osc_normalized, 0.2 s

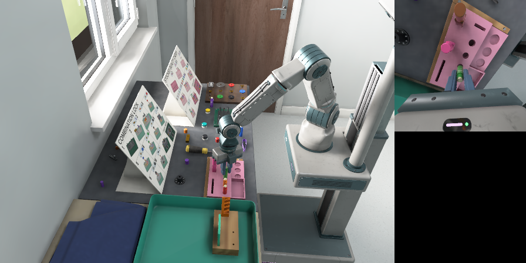R 462 249 78, 1 1 -100, -87 -50 -1, 15. Base. Camera 492 1189 1005, 7 -79 -61, -100 -9 0

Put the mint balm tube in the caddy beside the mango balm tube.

[-0.002, 0.000, -0.042, 0.000, 0.000, 0.000, 1.00, 0.000, 0.000, 0.000]
